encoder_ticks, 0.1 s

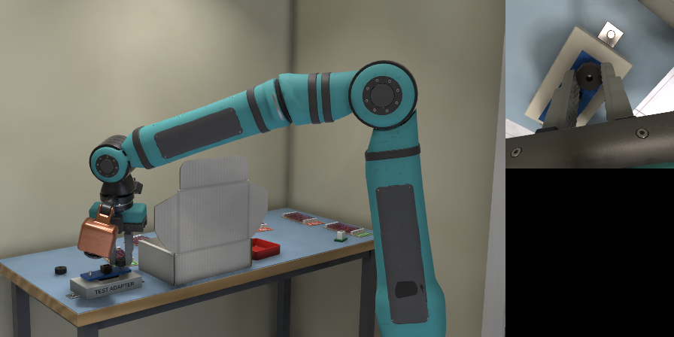R joints -1 3 107 -10 68 -96, 678 -28 61, 3 -16 -99, -98 -18 0, 23. Camera 77 1273 498, 23 -96 -17, -97 -24 2
2039,2083,3267,1932,2823,957,23

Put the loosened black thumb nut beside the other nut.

2045,2067,3282,1943,2782,690,0
